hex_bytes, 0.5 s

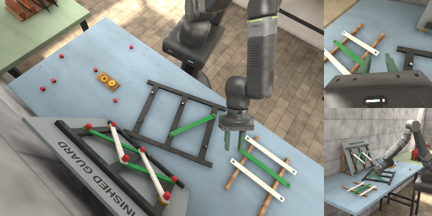R 302 641 130, 6 63 -78, -100 8 -1, 38. Camera 1564, 5 91 40, 100 -5 0

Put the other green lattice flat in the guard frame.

8C851A976AFB6F74E1A7D
